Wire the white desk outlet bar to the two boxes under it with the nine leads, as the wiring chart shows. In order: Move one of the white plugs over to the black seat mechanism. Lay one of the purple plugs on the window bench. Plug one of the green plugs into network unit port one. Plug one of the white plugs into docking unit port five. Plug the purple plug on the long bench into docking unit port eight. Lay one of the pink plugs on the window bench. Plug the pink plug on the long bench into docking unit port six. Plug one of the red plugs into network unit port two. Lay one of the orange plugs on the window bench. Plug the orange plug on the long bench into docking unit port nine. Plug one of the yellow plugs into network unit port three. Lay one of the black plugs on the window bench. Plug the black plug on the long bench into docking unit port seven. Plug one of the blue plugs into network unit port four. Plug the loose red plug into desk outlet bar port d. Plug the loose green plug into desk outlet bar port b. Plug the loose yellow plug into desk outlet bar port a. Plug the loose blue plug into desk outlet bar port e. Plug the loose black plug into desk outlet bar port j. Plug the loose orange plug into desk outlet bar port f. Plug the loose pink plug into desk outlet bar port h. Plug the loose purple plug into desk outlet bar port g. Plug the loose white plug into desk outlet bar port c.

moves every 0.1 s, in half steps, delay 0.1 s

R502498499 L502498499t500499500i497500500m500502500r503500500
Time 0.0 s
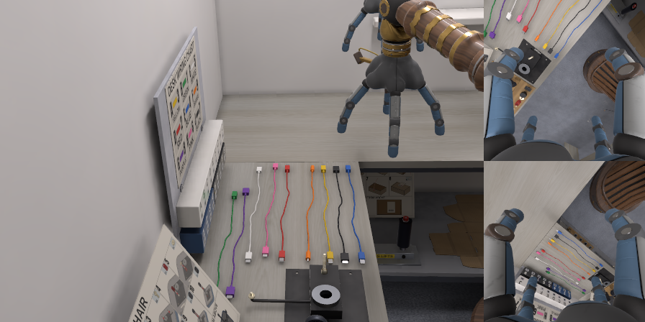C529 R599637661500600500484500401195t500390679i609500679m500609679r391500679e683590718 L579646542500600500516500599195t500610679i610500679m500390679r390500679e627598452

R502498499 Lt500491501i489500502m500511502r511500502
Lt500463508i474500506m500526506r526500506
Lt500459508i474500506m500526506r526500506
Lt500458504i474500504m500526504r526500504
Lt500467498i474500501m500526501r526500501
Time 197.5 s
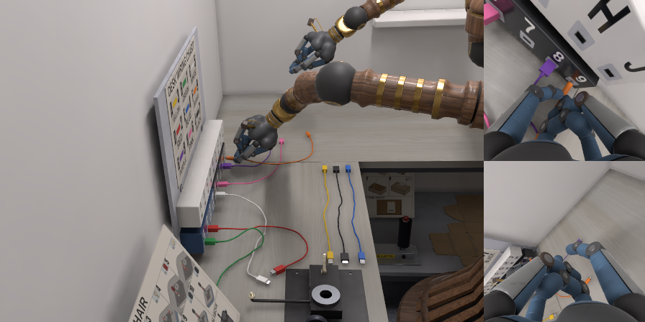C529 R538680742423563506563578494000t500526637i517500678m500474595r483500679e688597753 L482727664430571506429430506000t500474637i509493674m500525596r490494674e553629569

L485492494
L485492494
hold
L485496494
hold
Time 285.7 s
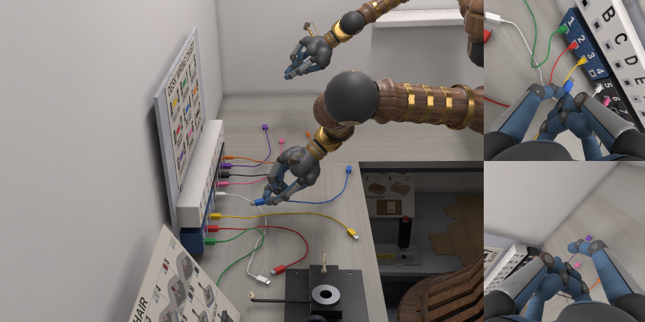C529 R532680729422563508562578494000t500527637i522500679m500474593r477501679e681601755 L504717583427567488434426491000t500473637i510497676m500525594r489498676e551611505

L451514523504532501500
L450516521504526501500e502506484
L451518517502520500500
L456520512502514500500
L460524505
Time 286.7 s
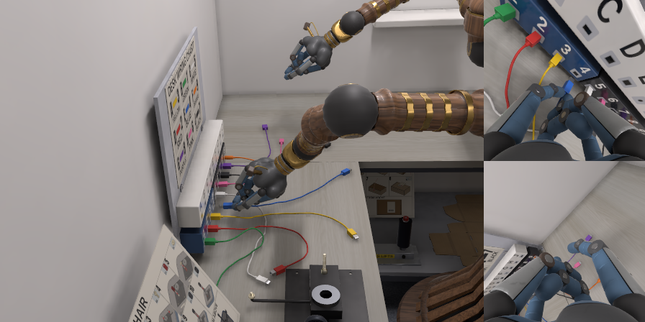C529 R532680729422563508562578494000t500527637i522500679m500474594r477501679e681601755 L483726591426567506434425505000t500474637i510497676m500525594r489498676e550617503

hold
hold
hold
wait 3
L494498501500500502500
L485496501499502504500
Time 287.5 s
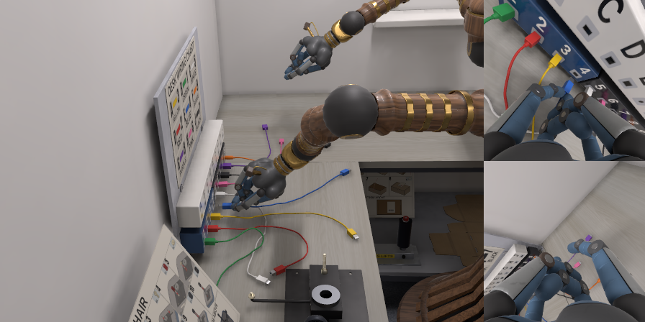C529 R532680729422563508562578494000t500527637i522500679m500474593r477501679e681601755 L482726591425566506434425505000t500474637i510497676m500525594r489498676e550618504

L482496500
L480496499500500502500
L485496501
L492496500
hold
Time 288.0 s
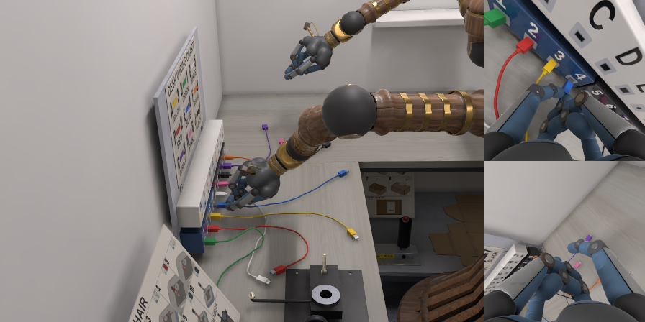C529 R532680729422563508562578494000t500527637i522500679m500474594r477501679e681601755 L478726591424565506435424506000t500474637i510495676m500525594r489496676e549618505

hold
hold
L497498497
hold
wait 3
L492498498
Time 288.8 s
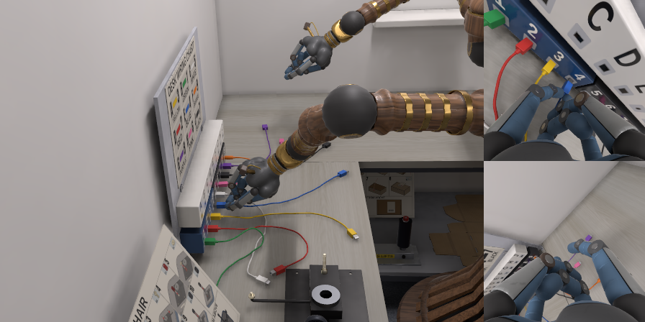C529 R532680729422563508562578494000t500527637i522500679m500474594r477501679e681601755 L478725591425565506435424506000t500474637i510495676m500525594r489496676e549618505

L488496497
L482494498
L476492498e499494512
L474490498e499494514
L469490499e498502508
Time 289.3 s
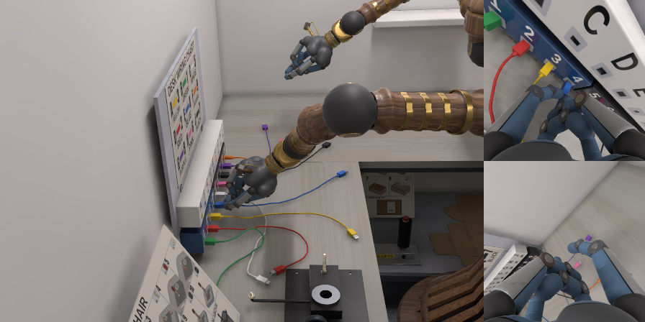C529 R533680729422563508562578494000t500527637i522500679m500474593r477501679e681602755 L476725592425566506435425506000t500473637i510492675m500526594r489492676e549616506

L468492496
L470496497
L476498496
hold
L488500497
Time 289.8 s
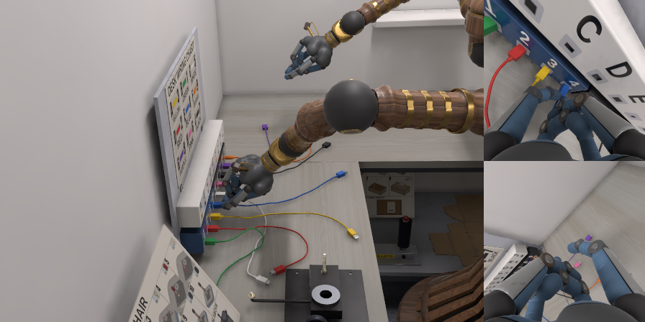C529 R532680729422563508562578494000t500527637i522500679m500474594r477501679e681602755 L474724592425566506434425506000t500473637i511488675m500525594r489488675e550616506

L497504495
L505508495
L507508496
L505504497
hold
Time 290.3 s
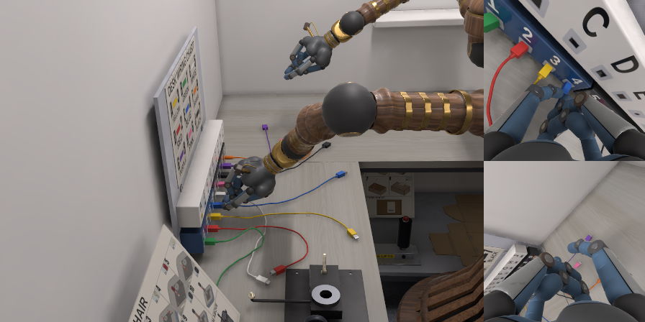C529 R532680729422563508562578494000t500527637i522500679m500474594r477501679e681601755 L475725591425565506435424506000t500474637i511496676m500525594r489496676e549618505

hold
Li501500498r498500498
Li511500501r489500501
Li511500501r489500501
Li511500500r489500500
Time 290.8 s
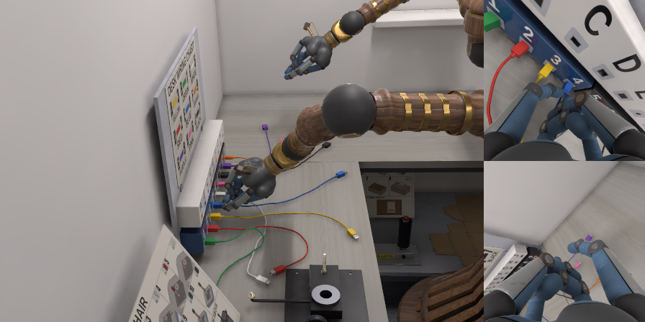C529 R532680729422563508562578494000t500527637i522500679m500474594r477501679e681601755 L475726591424565506435424506000t500473637i518496676m500526594r482496675e549618505

Li503502501r497502501
Li498503502r502503502
Li495503501r506503501
Li496502502r504502502
hold
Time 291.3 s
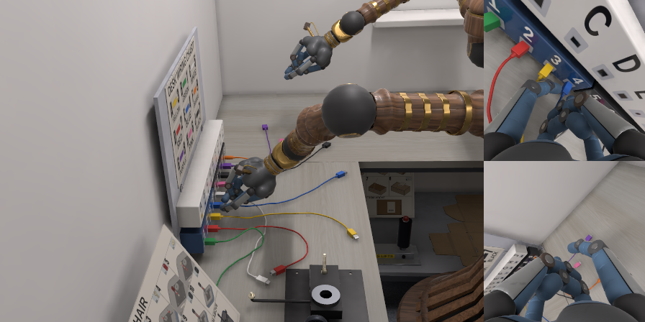C529 R532680729422563508562578494000t500527636i522500679m500474594r477501679e681601755 L475725591424565506435424506000t500473637i518499677m500525594r482499677e549618505

hold
hold
L511484497
L522468495
L539456493
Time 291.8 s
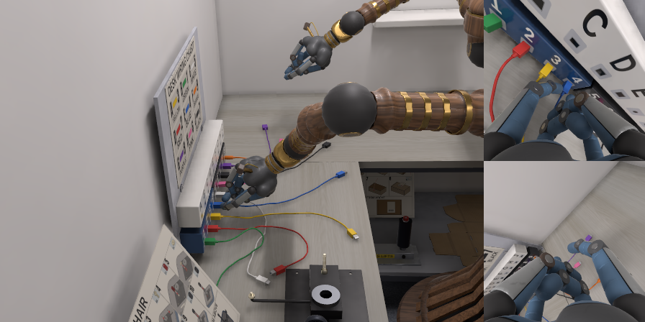C529 R532680729422563508562578494000t500527637i522500679m500474593r477501679e681601755 L477722591424565506435424506000t500473637i517499679m500526594r482500679e550615504

L556454489500498500500e510480476
L570458474500492498500e512494460
L577468453499486494500
L572480433500478490500
L561490418501474488500
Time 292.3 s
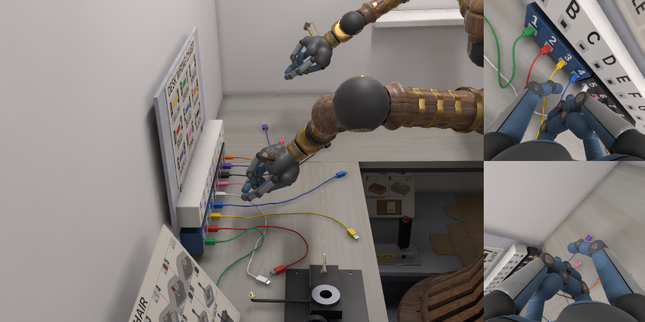C529 R532680729422563508562578494000t500527637i522500679m500474594r477501679e681601755 L495713581427568499432427499000t500474637i517499679m500526594r482500679e554609494

L550498411501472486500
L543502410501470486500
L540504411501468486500e522486462
L538504411503468486500e525492455
L540502411503470486500e529524431
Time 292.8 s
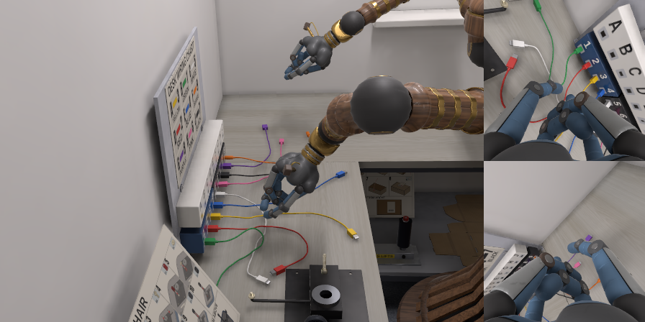C529 R532680729422563508562578494000t500527637i522500679m500474593r477501679e681602755 L508713557438577482427436478000t500473637i517499679m500526593r482500679e561605480

L539504409503470486500e531536425
L538514412505472489500e531522440
L534526420505474489500
L527544439504480491500
L518556461501486494500
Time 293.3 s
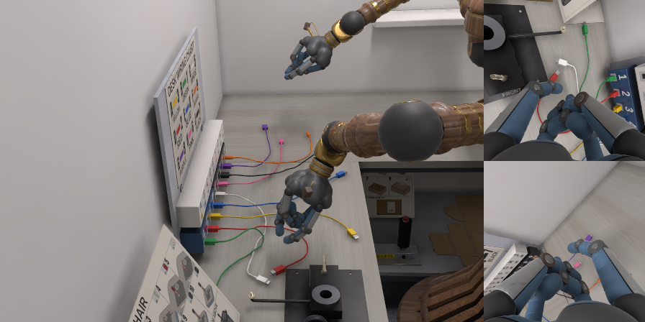C529 R532680729422563508562578494000t500527637i522500679m500474594r477501679e681602755 L517719535452583473428445458000t500473637i517499679m500526594r482500679e570612463

L509550480
L504534493500498500500
L502514499
hold
hold
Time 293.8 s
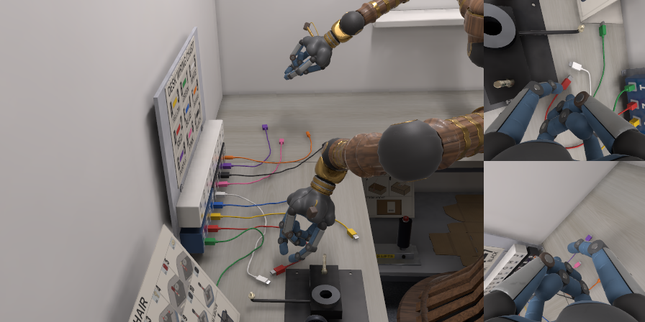C529 R532680729422563508562578494000t500527637i522500679m500474594r477501679e681601755 L518727533454584471429446456000t500473637i517499679m500526593r482500679e569618463

hold
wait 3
Li503501500r498500500
hold
hold
hold
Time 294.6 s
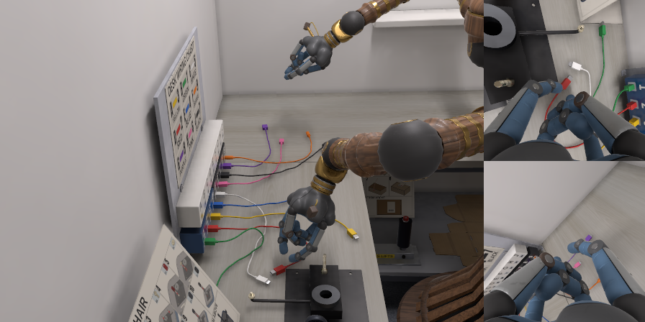C529 R532680729422563508562578494000t500527637i522500679m500474593r477501679e681601755 L518727533454584471429446456000t500473637i520500679m500526593r481500678e569618463

hold
hold
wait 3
L495504495
L486512490
L475520484
